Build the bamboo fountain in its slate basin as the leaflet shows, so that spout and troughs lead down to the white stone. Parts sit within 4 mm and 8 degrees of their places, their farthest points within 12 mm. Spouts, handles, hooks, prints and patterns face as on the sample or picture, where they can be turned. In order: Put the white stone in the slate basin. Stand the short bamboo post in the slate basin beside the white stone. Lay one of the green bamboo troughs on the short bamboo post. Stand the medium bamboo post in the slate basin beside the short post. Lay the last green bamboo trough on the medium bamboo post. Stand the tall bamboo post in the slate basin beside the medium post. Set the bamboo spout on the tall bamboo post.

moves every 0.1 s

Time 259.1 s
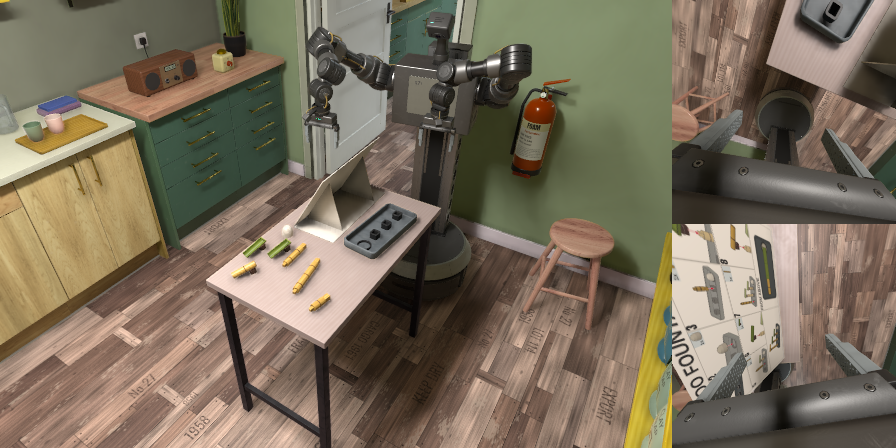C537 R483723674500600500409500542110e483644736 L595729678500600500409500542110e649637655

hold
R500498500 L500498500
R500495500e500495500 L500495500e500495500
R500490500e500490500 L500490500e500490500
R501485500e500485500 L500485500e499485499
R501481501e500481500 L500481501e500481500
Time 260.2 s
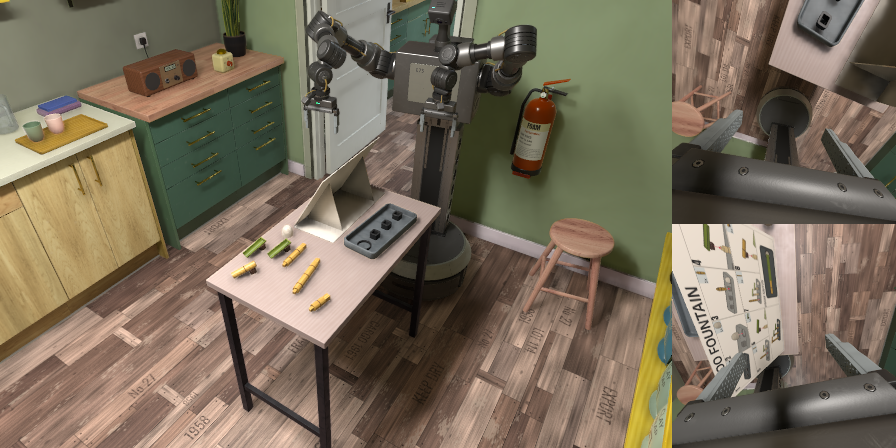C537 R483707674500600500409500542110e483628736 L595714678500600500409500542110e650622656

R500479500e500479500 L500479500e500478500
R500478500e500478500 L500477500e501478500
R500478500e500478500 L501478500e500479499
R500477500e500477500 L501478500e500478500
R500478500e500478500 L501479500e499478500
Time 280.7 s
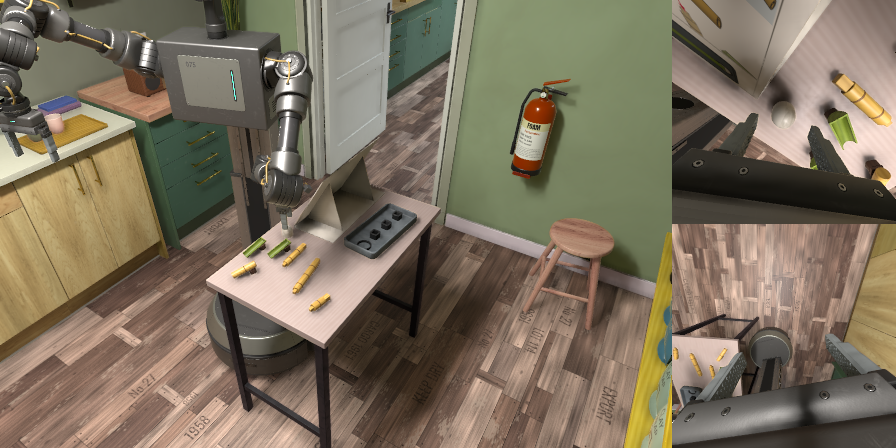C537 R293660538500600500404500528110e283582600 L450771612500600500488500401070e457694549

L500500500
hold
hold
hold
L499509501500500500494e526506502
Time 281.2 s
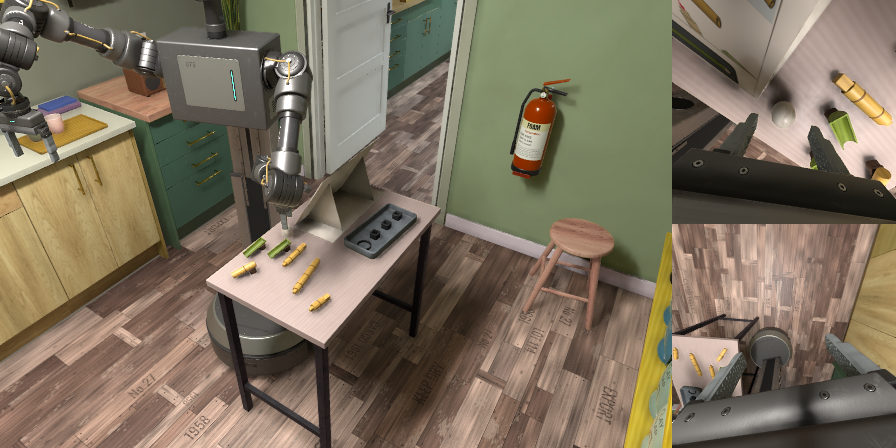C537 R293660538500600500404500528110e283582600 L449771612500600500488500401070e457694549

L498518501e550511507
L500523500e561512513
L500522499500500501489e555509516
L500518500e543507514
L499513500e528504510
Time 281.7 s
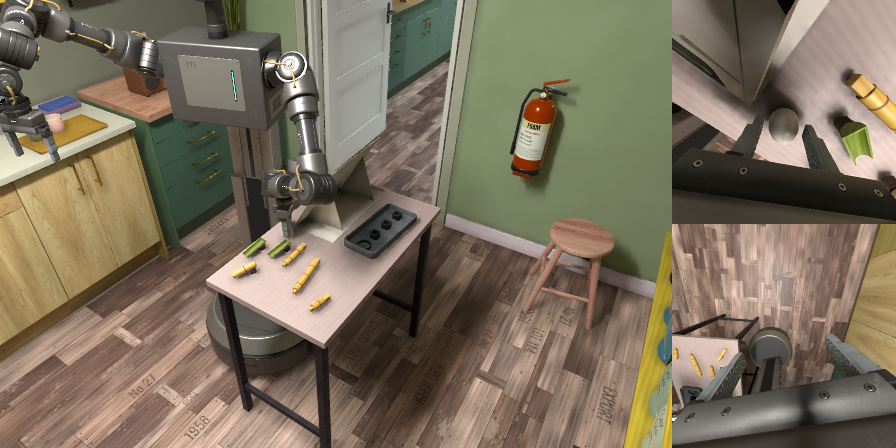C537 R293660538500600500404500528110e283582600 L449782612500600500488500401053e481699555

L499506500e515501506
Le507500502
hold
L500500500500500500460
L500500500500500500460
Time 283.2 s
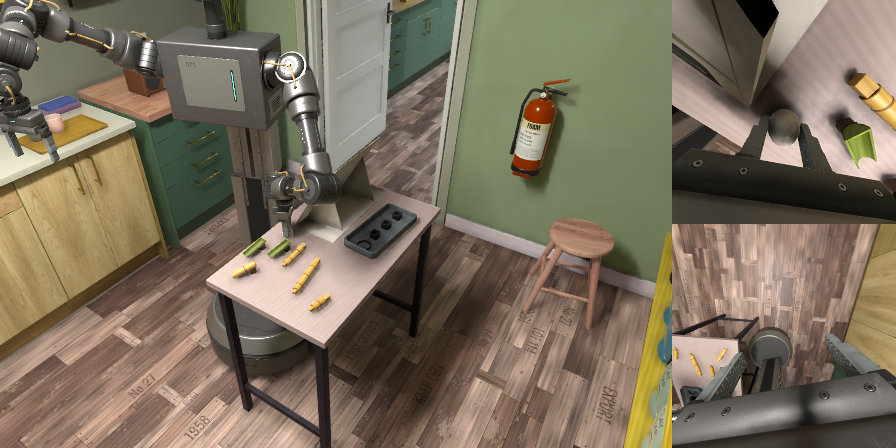C537 R293660538500600500404500528110e283582600 L449783612500600500487500401040e485699557

L504474492500496500500
L509464480500492500500
L515461470499487500500
L522464463499484499500
L527469461500483499500
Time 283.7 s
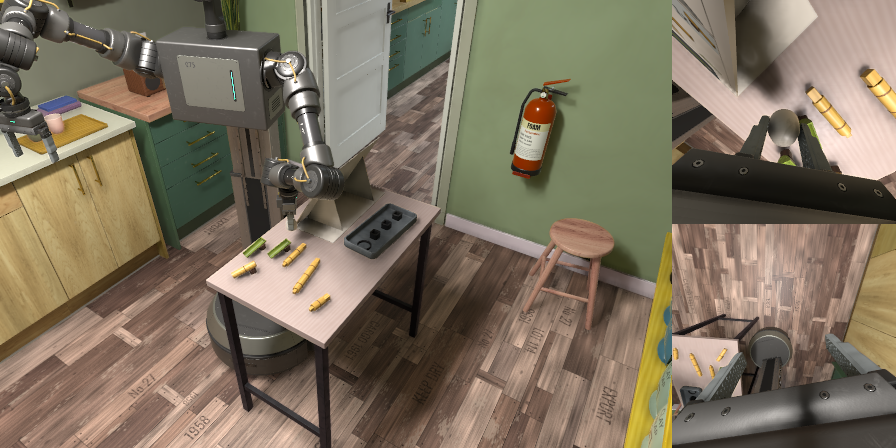C537 R293660538500600500404500528110e283582600 L455767601500600500504500400040e487688548

L533474460500482500500
L539479462500482501500
L545486466500483501500
L549492470500483501500e580451546
L552499479499483500500
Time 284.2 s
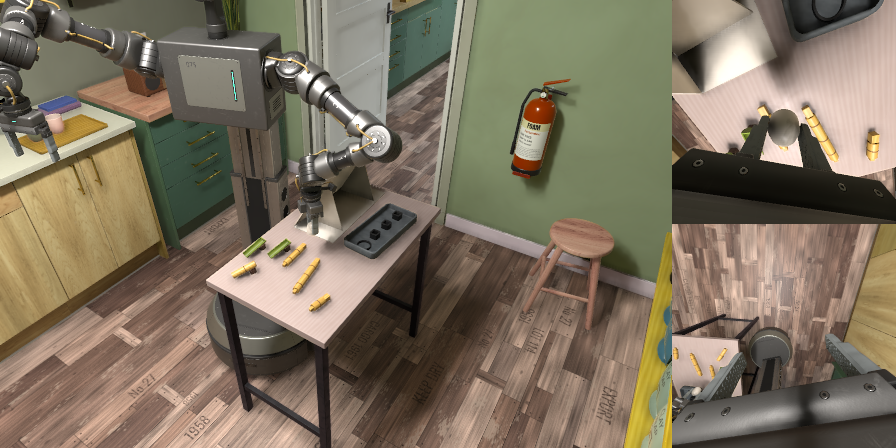C537 R293660538500600500404500528110e283582600 L478758581499600500537501407040e529663559

L554505488499483500500
L556512500500483500500
L555516508500482500500
L553520516499482500500
L550522520499483500500
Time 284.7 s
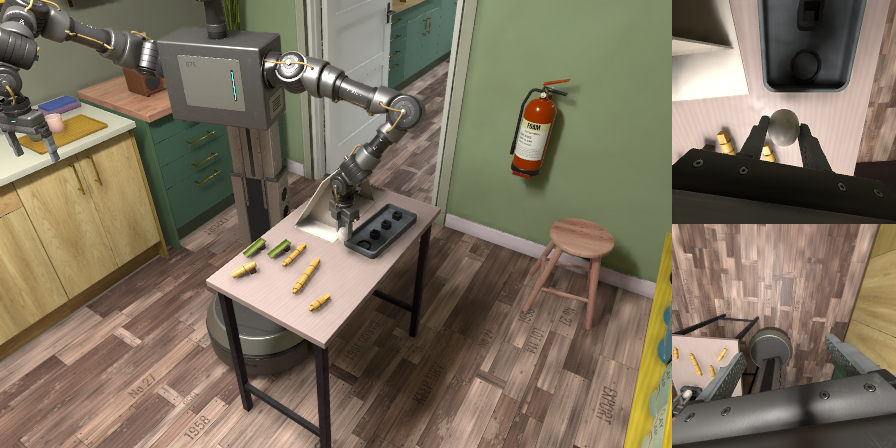C537 R293660538500600500404500528110e283582600 L505765584500600500564500423040e549649582

L546522521500484500500
L540522519500486500500
L529520514500489500500
L519516509500493500500
L509509505500496500500
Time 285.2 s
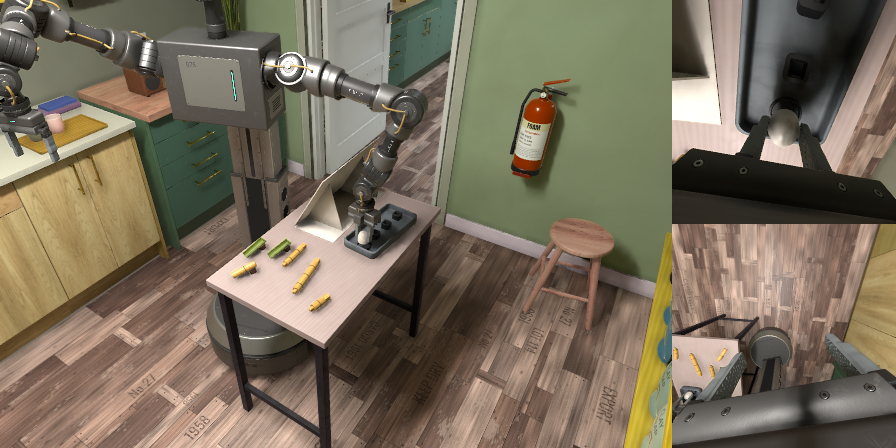C537 R293660538500600500404500528110e283582600 L521775591499600500578500437040e552649588

hold
L500500501
hold
hold
hold
L499504500
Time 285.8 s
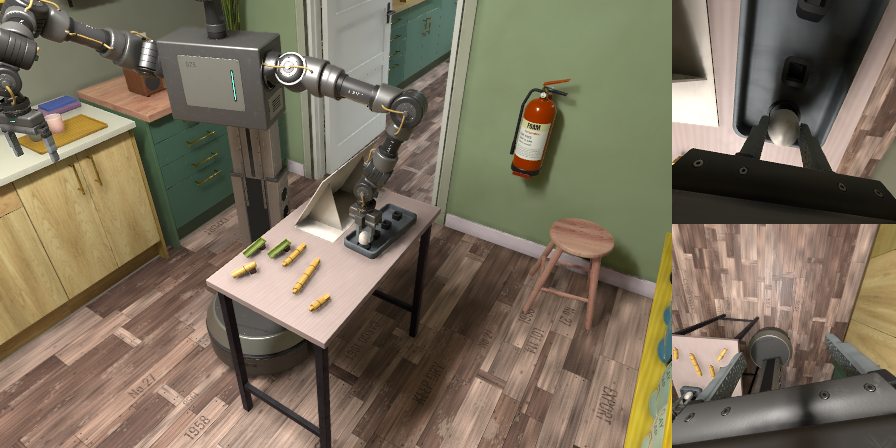C537 R293660538500600500404500528110e283582600 L522776592499600500578500438040e552649588

L498508500
L499510501
L500510500
L500509500
L500507500
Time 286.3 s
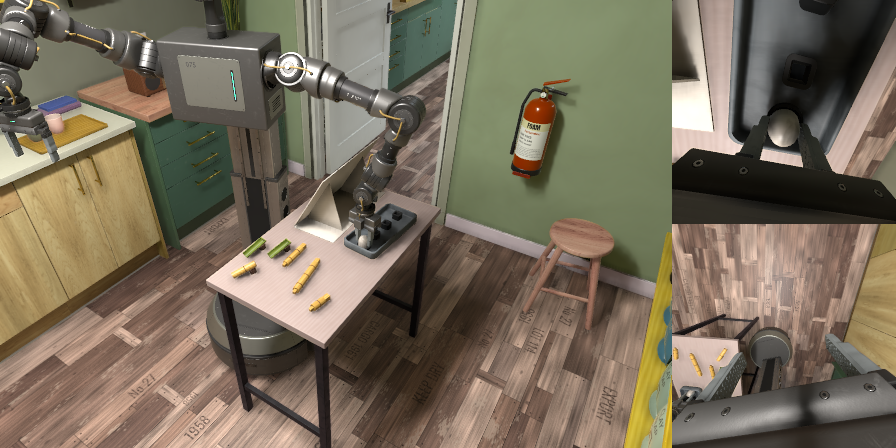C537 R293660538500600500404500528110e283582600 L521780591499600500578500437040e550654586

L500504500
hold
R500500500
hold
hold
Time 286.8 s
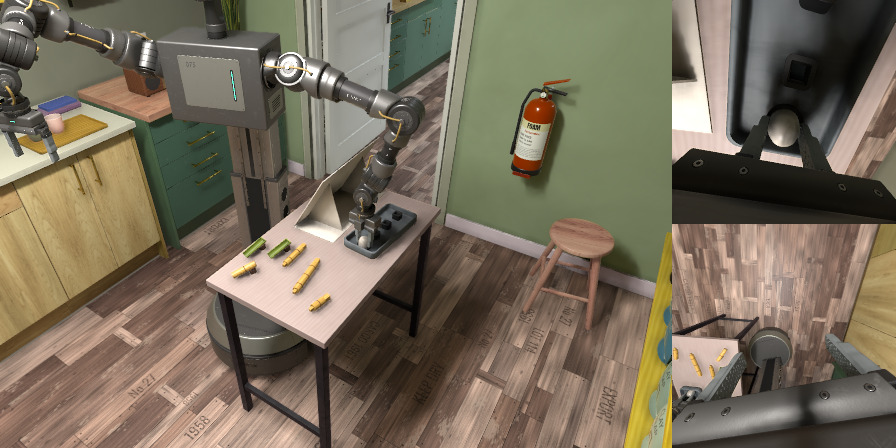C537 R293660538500600500404500528110e283582600 L521781591499600500578500438040e550654586

L500501500500500500515
L499498500
L497489498
L494477494500500499500
L487472484502501498500
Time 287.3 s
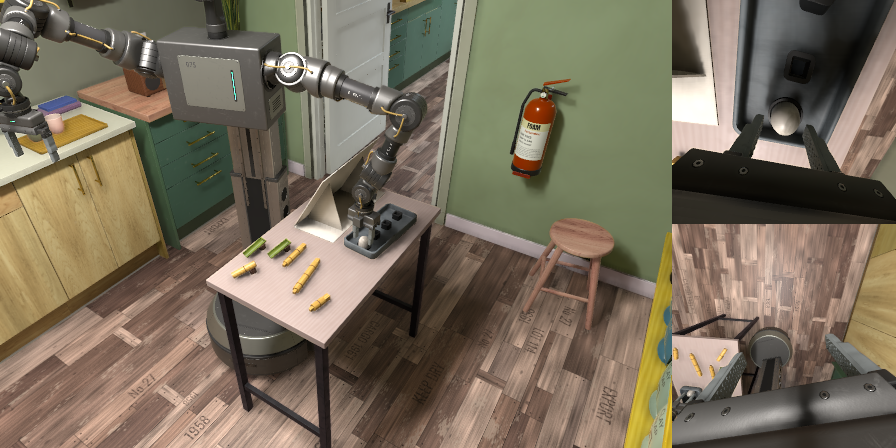C537 R293660538500600500404500528110e283582599 L520775590500600500578500437055e551651587

L477474474504501497500
L471481466505501496500e488504475
L469487460505502495500
L471491455505502495500
L473494454506502495500
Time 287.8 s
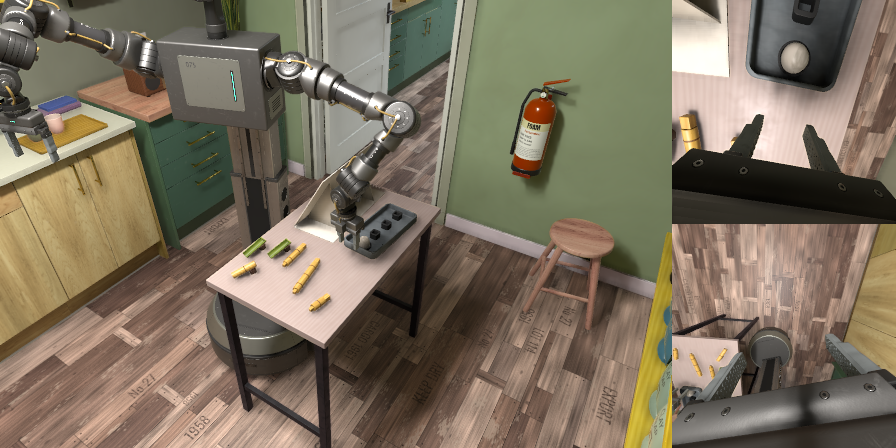C537 R293660538500600500404500528110e283582600 L506767571507599508576500435055e545652575

L475497454506501495500
L475498452505502495497
L477499453505502495500
L477500453505502495500
L477502452505501495500
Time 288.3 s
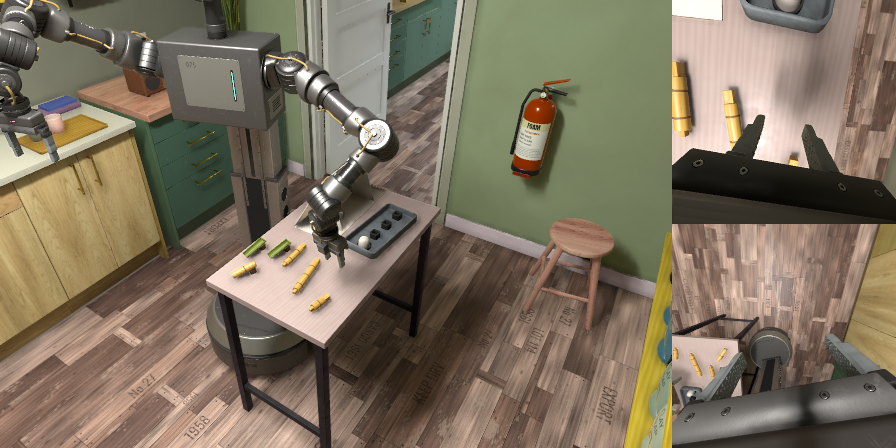C537 R293660538500600500404500528110e283582600 L495767549514598516574500433052e527659555

L477503452505501495500e450506463
L478505452505502495500e446507466
L479506453505502495500
L480509457504502495500
L483512463503502496500
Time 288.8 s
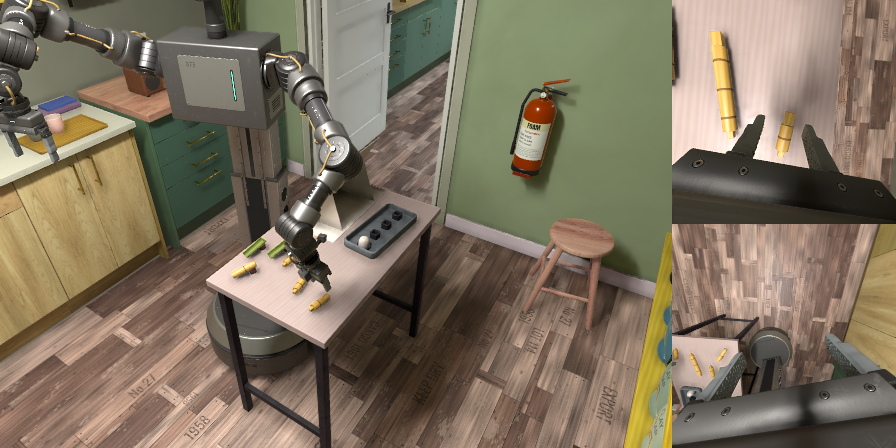C537 R293660538500600500404500528110e283582600 L484769526523594525573500431052e500663539

L488515473502501497500
L494515484501501498500
L498510494
L500505498
hold
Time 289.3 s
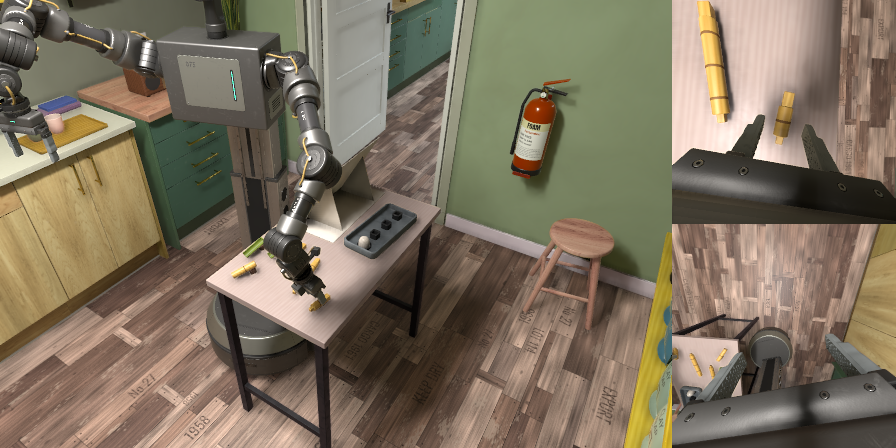C537 R293660538500600500404500528110e283582600 L480775518526593527572500430052e485669536

hold
hold
hold
L502511500500499500493
L503522501501499500485
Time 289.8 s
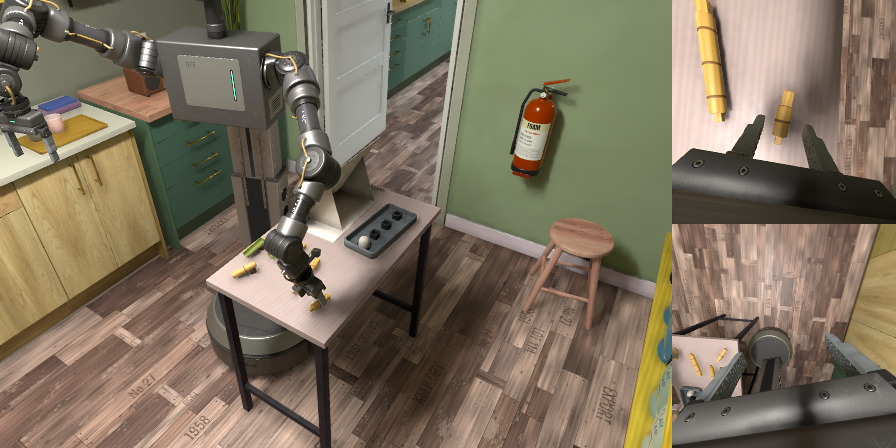C537 R293660538500600500404500528110e283582599 L481778518526593527572500431051e485670536

L502525502
L500519500
L500510500
hold
hold
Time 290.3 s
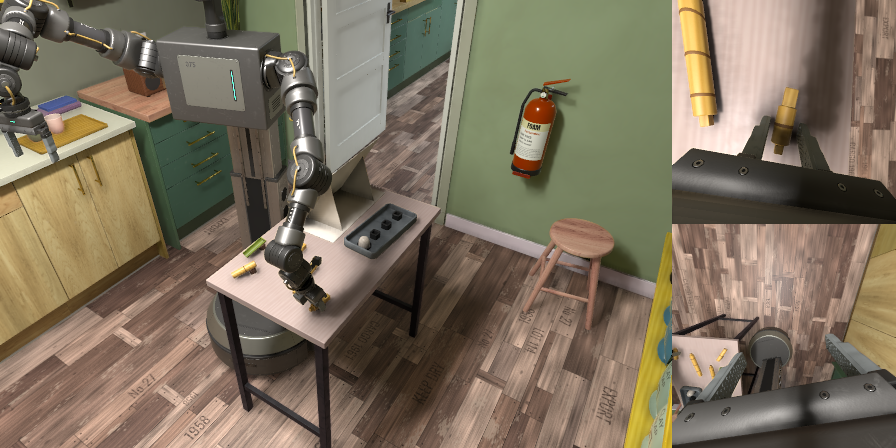C537 R293660538500600500404500528110e283582599 L481784518526593528572500431037e478676538

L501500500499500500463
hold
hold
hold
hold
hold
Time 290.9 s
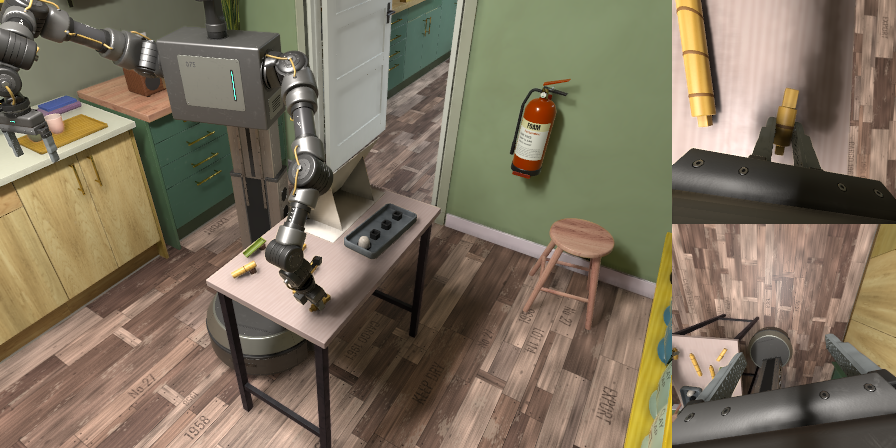C537 R293660538500600500404500528110e283582599 L481784518526593527572500431023e479676538

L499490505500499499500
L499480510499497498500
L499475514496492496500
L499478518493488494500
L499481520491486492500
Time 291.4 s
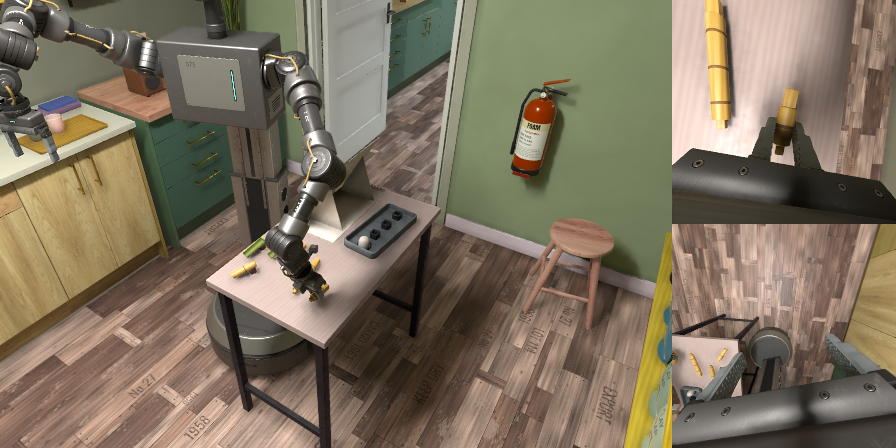C537 R293660538500600500404500528110e283582599 L481776523528593524578492438024e490670538

L499483521491484491500e514486498
L498485522491484491500e504483494
L499485523492484490500e498484493
L499486524492484490500e494486493
L499486525492484490500e491488493
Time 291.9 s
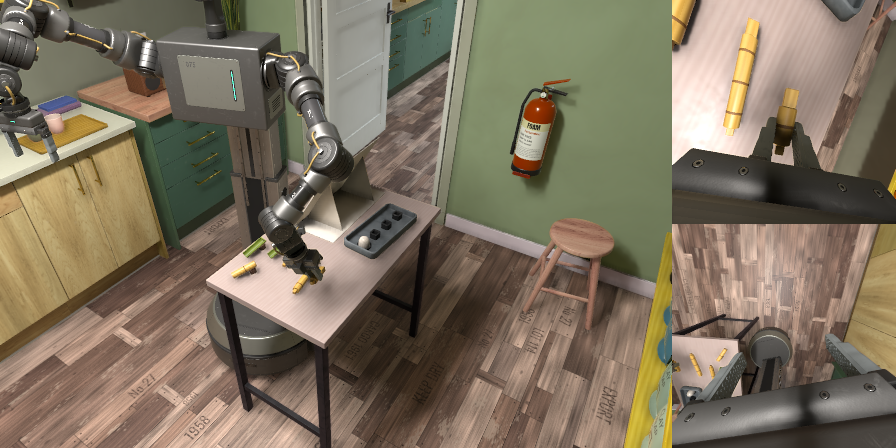C537 R293660538500600500404500528110e283582599 L480768534538591518589471464023e493662536

L500487525492484490500e490491494
L501488525492484490500e488492494
L502489525492484490500e486494494
L503489525492484490500e484494494
L505490526492484489500e484497495
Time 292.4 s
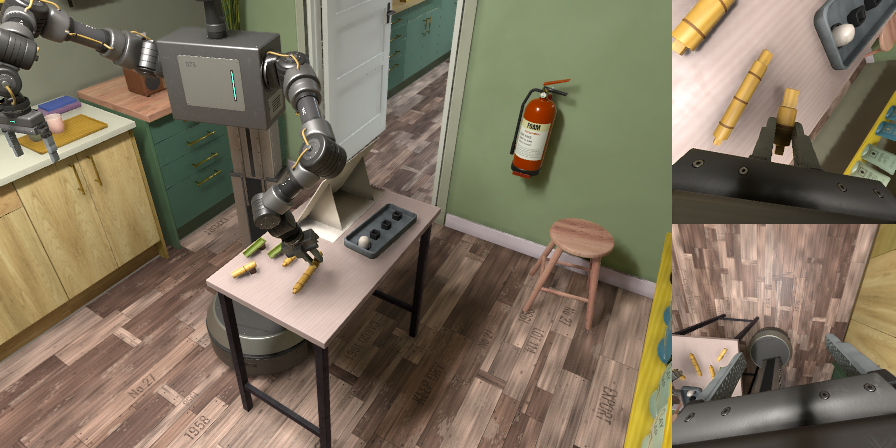C537 R293660538500600500404500528110e283582599 L480762547548586517588452495023e487658533

L507490526492484489500e482497495
L507491525492484489500e485501497
L508492526492484489500e485500497
L510494526493484489500e485502498
L511494525493485489500e488506500
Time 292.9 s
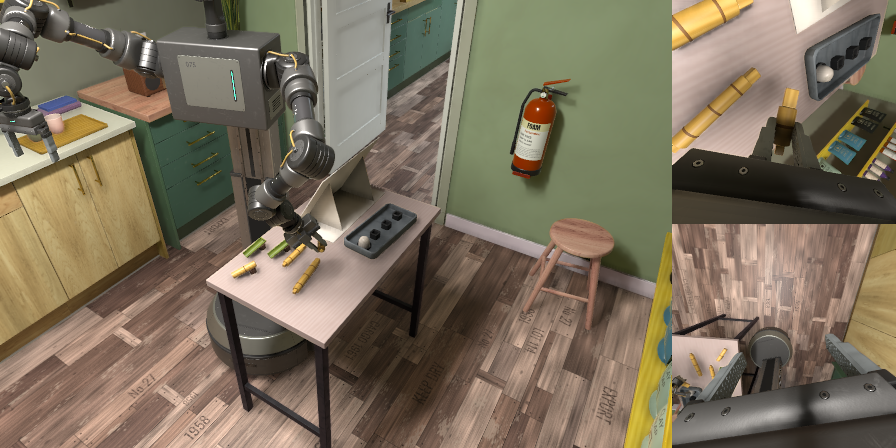C537 R293660538500600500404500528110e283582599 L484758560558579520574438525023e479658531

L511494525492485489500e491507501
L512495526492485489500e488505500
L513495525492485489500e490505500
L514496524492484488500e496509502
L514496523492484488500
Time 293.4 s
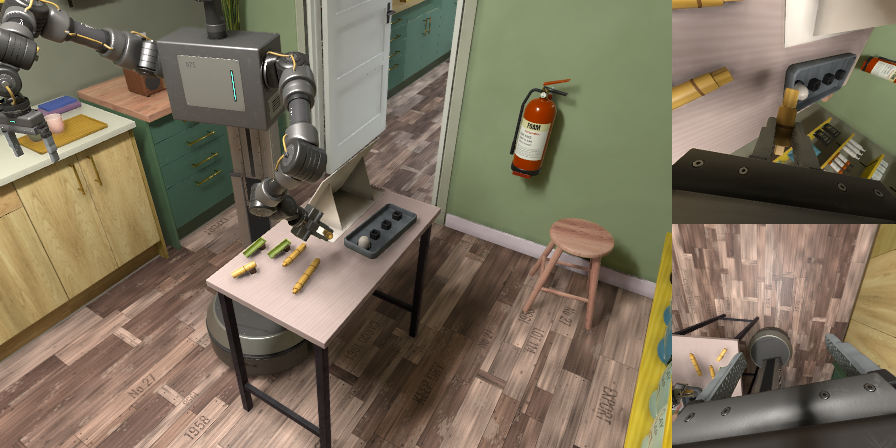C537 R293660538500600500404500528110e283582600 L491756573567569527551431552023e475662531

L515497523493485489500
L515498523493485489500
L515498523492485488500
L515498523492486488500
L515498522493486488500
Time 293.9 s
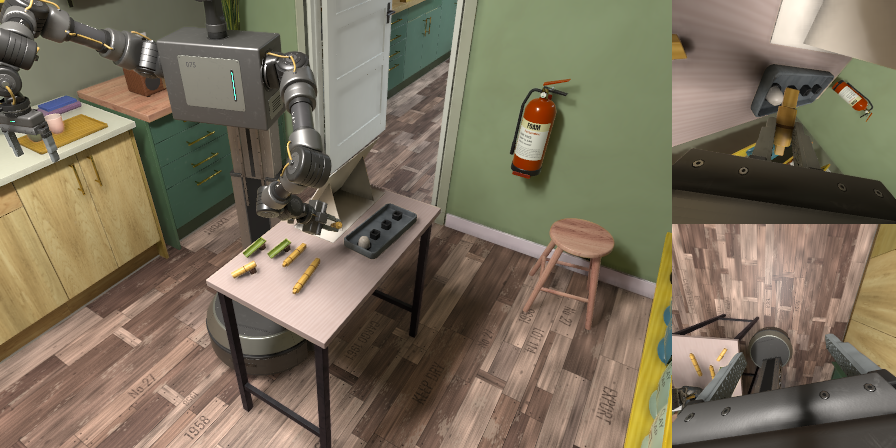C537 R293660538500600500404500528110e283582600 L498754584572559536520432571023e478668534

L516498522493485488500
L516499521492485488500
L517500521492486489500
L517500520492486489500
L517500519492486488500
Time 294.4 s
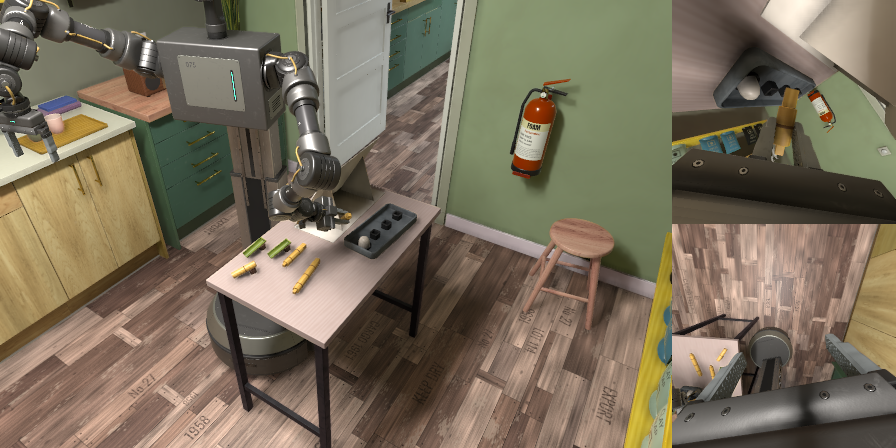C537 R293660538500600500404500528110e283582600 L506754595572550547488442580023e485673538

L518500518492486488500
L519501517492486488500
L520502516491486488500
L521504513491486488500
L521504510491486488500
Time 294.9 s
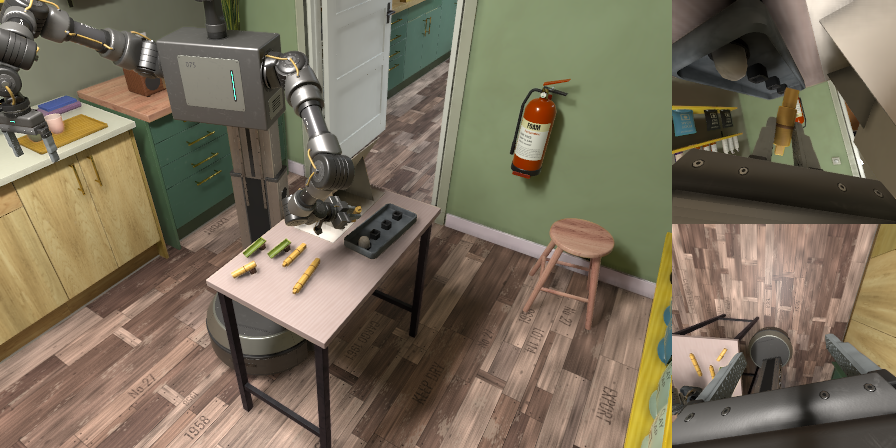C537 R293660538500600500404500528110e283582600 L516755603569543558457460581023e495676542

L522505507492487488500
L522506505491487488500
L522507503491487487500
L521508503491487488500
L518509502491488489500
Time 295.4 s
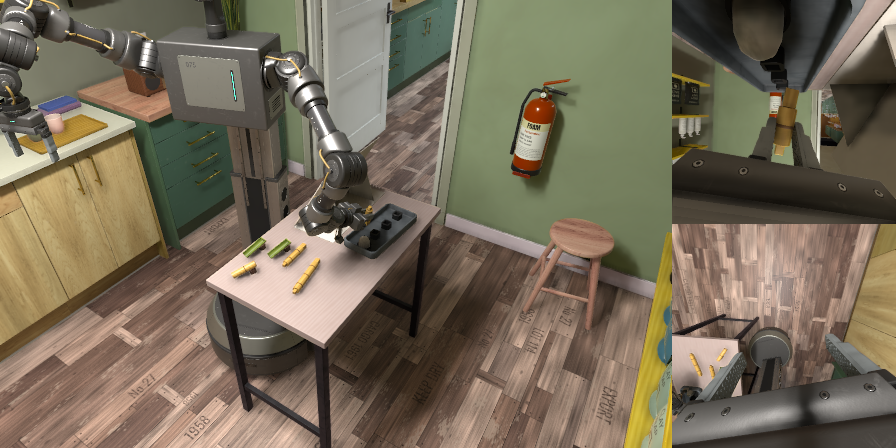C537 R293660538500600500404500528110e283582600 L527758606563538568432484572023e504677547

L517510502492489490500
L512510501494491492500
L508509501496494494500
L503506500
hold
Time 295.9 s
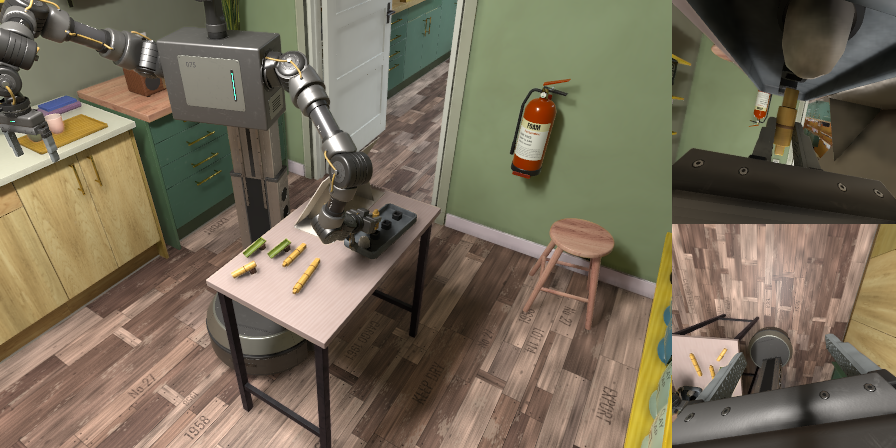C537 R293660538500600500404500528110e283582600 L533763606558536573422500562023e507679550

L500500500
hold
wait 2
L500504500499500500500
L499508499499500501500
L499510499
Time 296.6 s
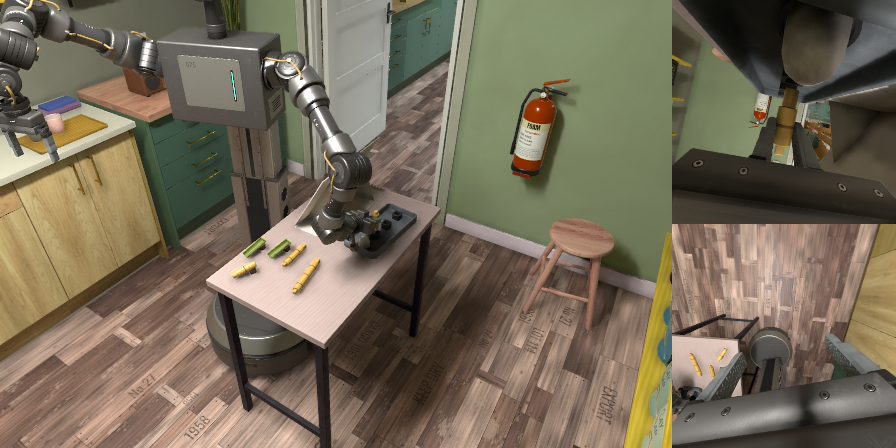C537 R293660538500600500404500528110e283582600 L533764606558537572422500563023e506680551

L500509499
L500510500
L500510500
L500509500
L500510500
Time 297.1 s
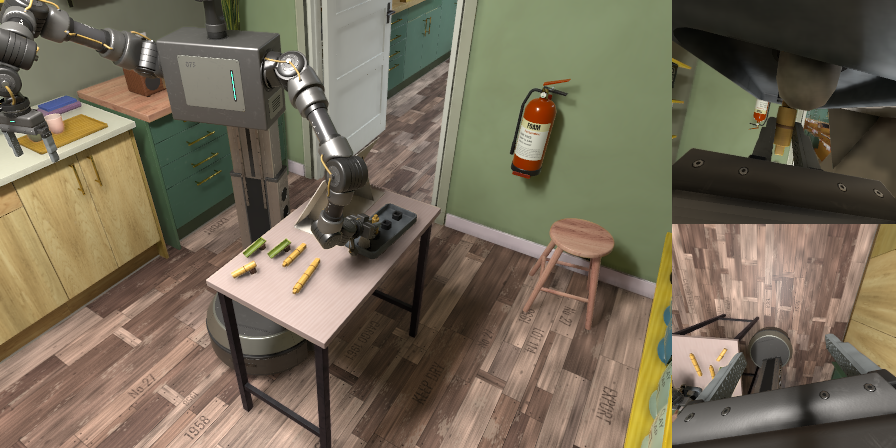C537 R293660538500600500404500528110e283582600 L533769606558537572422500563023e504684552

L500512501
L500513501
L500513500
L500512500
hold
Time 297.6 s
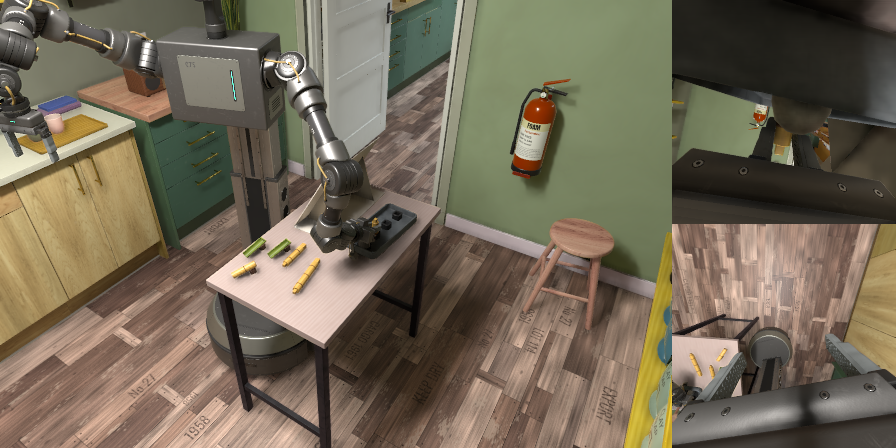C537 R293660538500600500404500528110e283582600 L533772606558536573422500563023e501687553

hold
hold
hold
L500505501
L500502501498500502515
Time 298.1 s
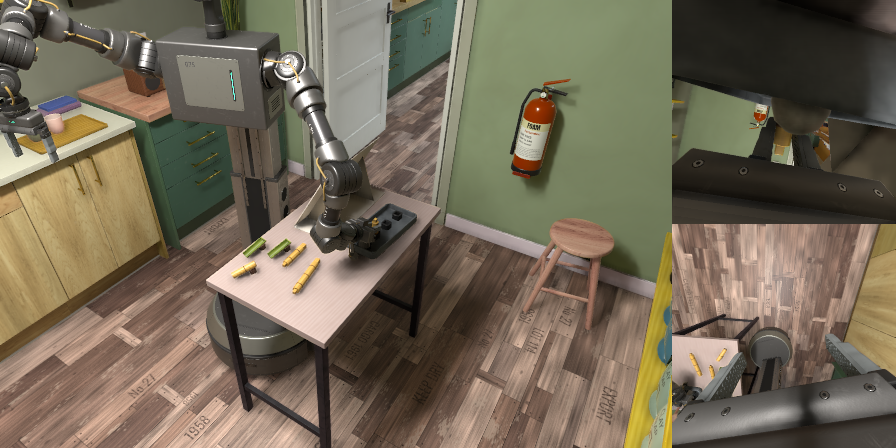C537 R292661538500600500404500528110e283582600 L533772606559536573422500563023e501688553

L500501501
hold
L500499500
L498497499
L493490494
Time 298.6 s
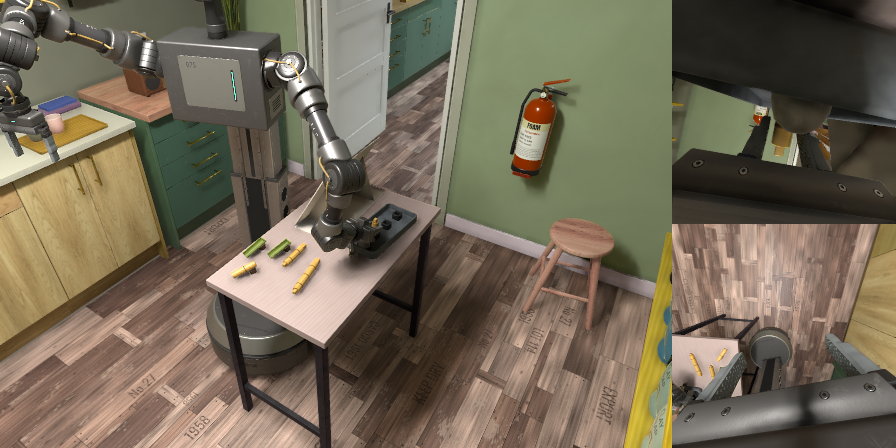C537 R293660538500600500404500528110e283582600 L533772606558538572422500563038e502686553

L486483489499500500500
L473481485497500502500e497479484
L460484484496501504500
L450489484494502505500
L446493487494502506500
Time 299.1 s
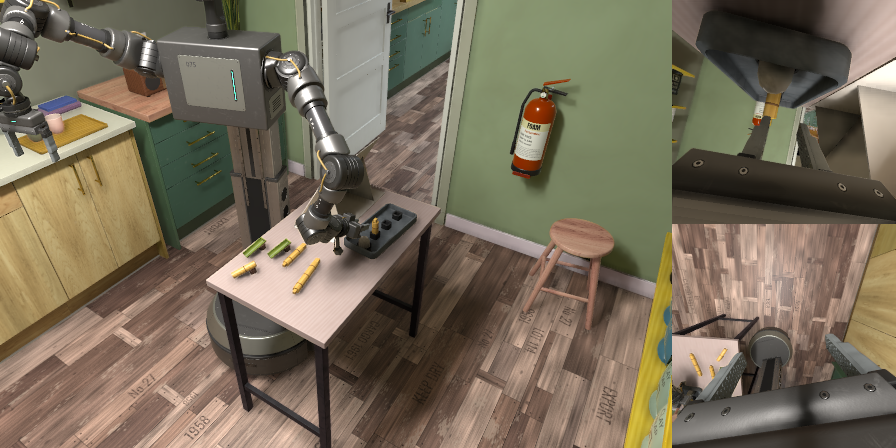C537 R293660538500600500404500528110e283582599 L517765599557545569423500564038e500678546

L445494490494501506500
L444495492494501506500e471492484
L445497494494501505500e464491483
L444499495494502506500e462495486
L444500496494502506500e466499492
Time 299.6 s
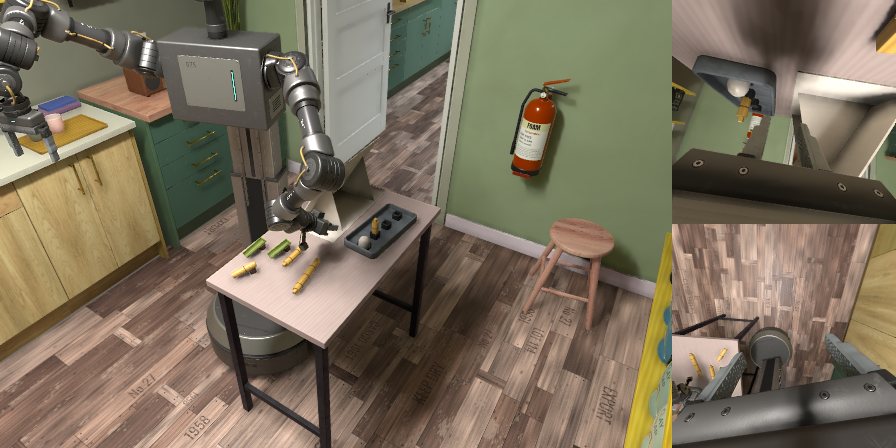C537 R293660538500600500404500528110e283582600 L489763594554558561425500566038e485674538

L443502497494501506520e466502495
L443502498494501506500e463503496
L444503498494501506500
L443504498494501506500
L443505498494501506500
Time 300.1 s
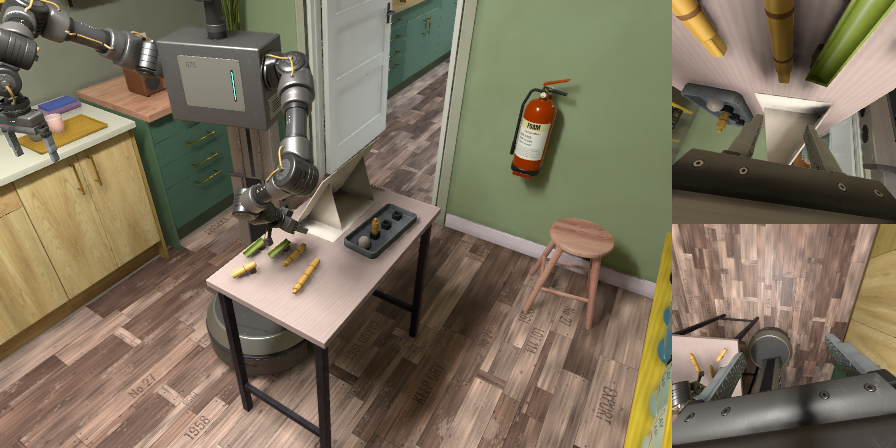C537 R293660538500600500404500528110e283582600 L463763593549568554427499568057e467675537

L443506498493502506500e455501503
L444507498493502506500e450494502
L448509498494502505500e452494505
L454511499495501505500e461499508
L467513499496501504500
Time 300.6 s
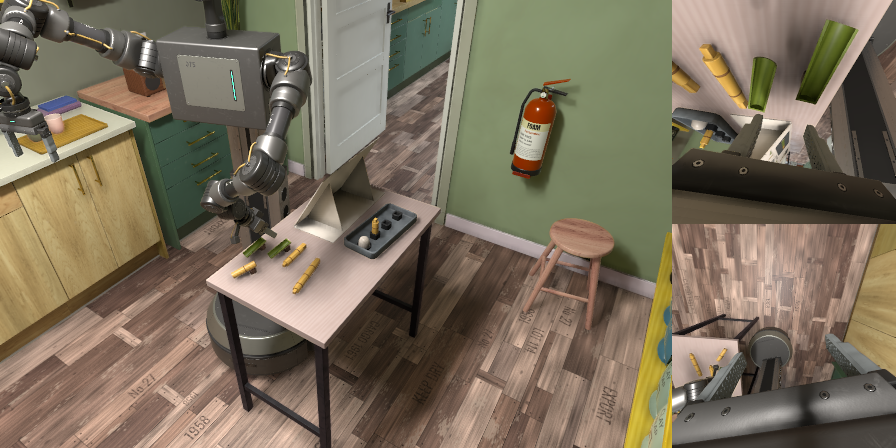C537 R293660538500600500404500528110e283582599 L433768592544579544429500571058e444675539

L480514499
L491510500499500501500
L497504500499500501500
hold
hold
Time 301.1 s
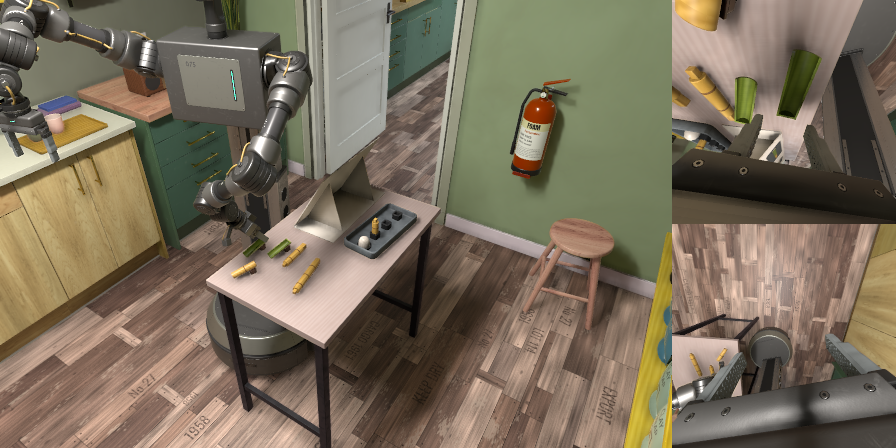C537 R293660538500600500404500528110e283582599 L427772592542581541430500571058e439677541

hold
L500512501500500500494
L500522501500500500486
L500525502
L499518501500501501500
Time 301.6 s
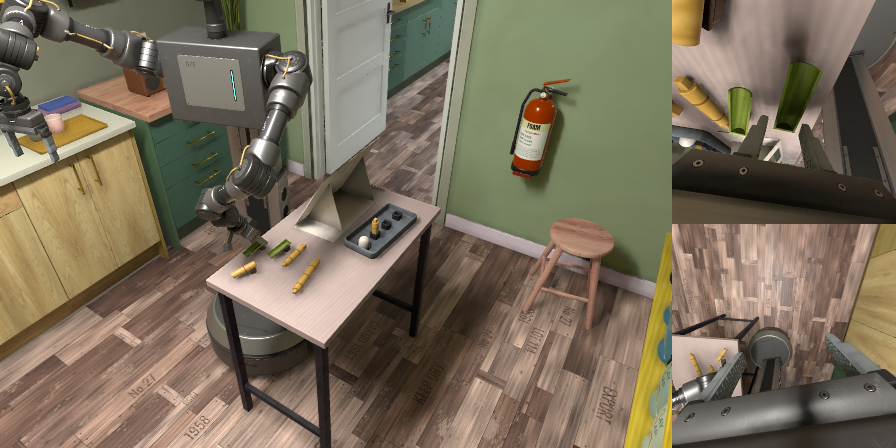C537 R293660538500600500404500528110e283582599 L427778592542581542430500571044e438681544

L500510500
hold
L500500500
L500500500500500500460
L500500500500500500460
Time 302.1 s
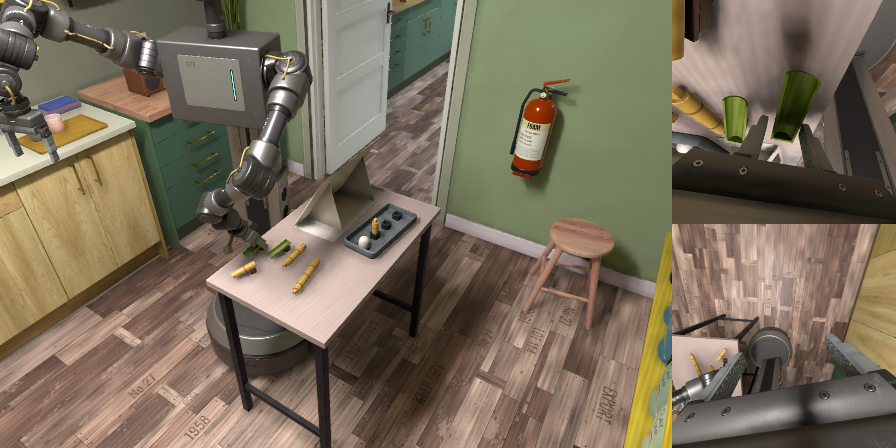C537 R293660538500600500404500528110e283582599 L427781592542581541430500572044e438682545

L500500500500500500460
L500500500500500500470
hold
hold
L504488500
L511476500500499500500
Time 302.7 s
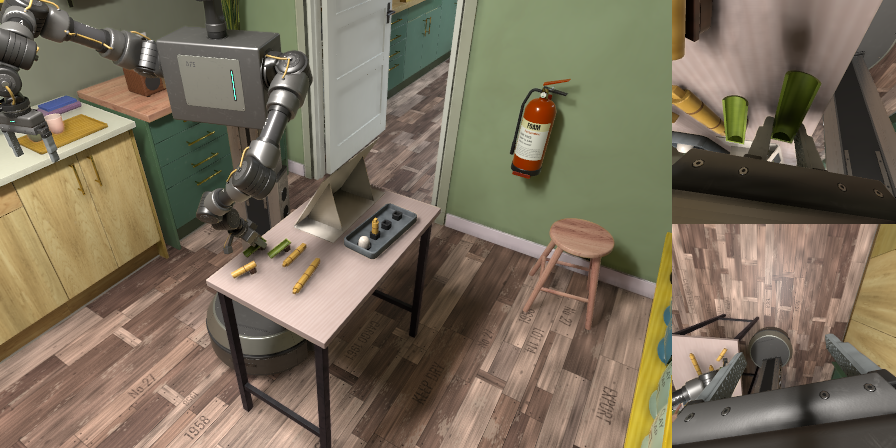C537 R293660538500600500404500528110e283582599 L428779592542581541430500572029e438682545

L523469498499499500500e525479480
L534469498499498501500e535478479
L542471497499498501500
L547473497499498501500
L550475496499499501500
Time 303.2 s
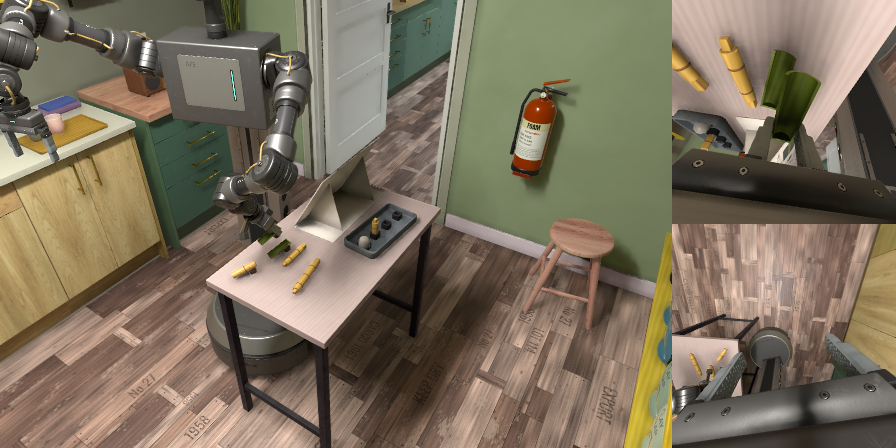C537 R293660538500600500404500528110e283582599 L445764591539583540428500570029e457671535

L551477495499498501500
L551479495499498500500e552479494
L551481494498498500500e552477497
L552483495498499501500e555477502
L553485497499499501500
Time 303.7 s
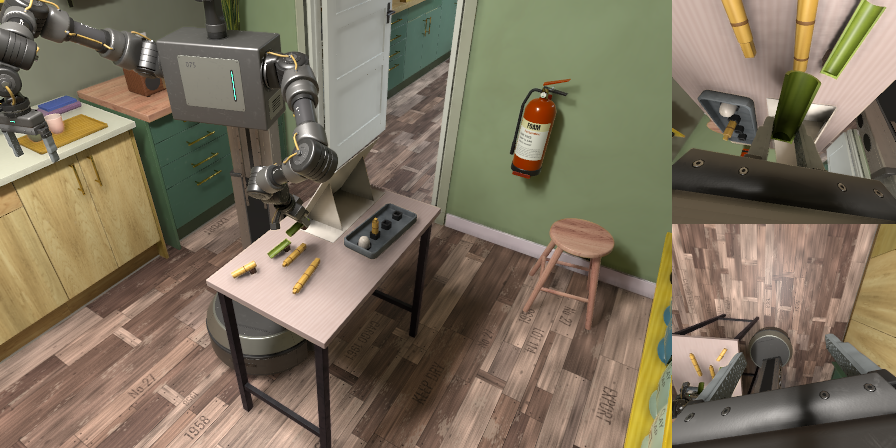C537 R293660538500600500404500528110e283582600 L468755588537584539426501567029e485660533

L553489501499498501500
L553492506498498501500e564489523
L555495511e567493531
L553498515498499500500
L552500518498498500500e562493543
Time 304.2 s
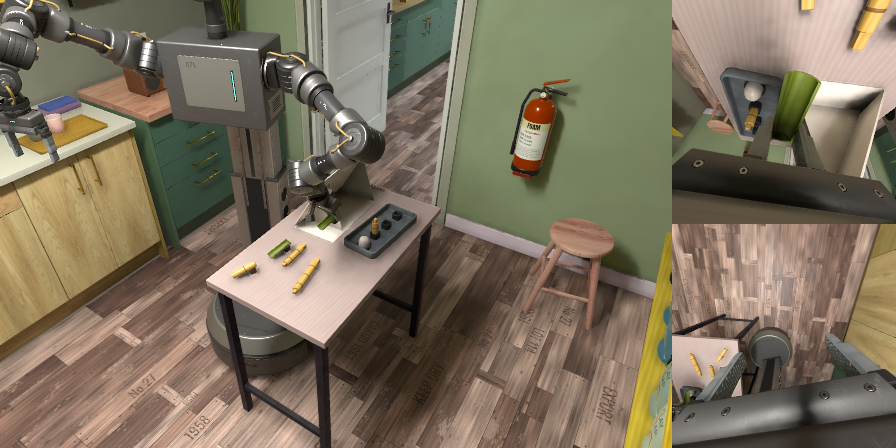C537 R293660538500600500404500528110e283582600 L495750591534586538425501566029e517654545

L551501520498498501500e561492551
L551503521498498501500e558490557
L550504521498498501500e551488559
L547505520e542487555
L541506518498499501500e531486548
